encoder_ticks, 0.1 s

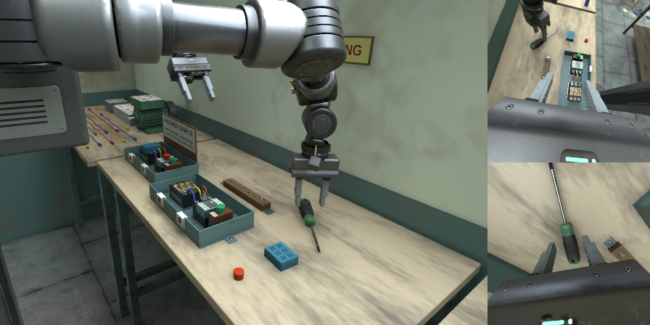R joints 90 16 -120 68 -62 11 87, 613 -206 883, 0 0 -100, -85 53 0, 51. L joints 98 45 -95 123 -43 12 85, 451 86 1111, 0 -70 -71, -100 0 0, 58. Torso joints 796. Camera 73 -736 1272, 50 78 -36, 85 -53 2
3077,2226,682,2824,1342,2175,3039,51,3167,2559,966,3452,1563,2185,3019,58,796

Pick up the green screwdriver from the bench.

3063,2215,679,2801,1349,2175,3032,51,3167,2559,966,3452,1563,2185,3019,58,796
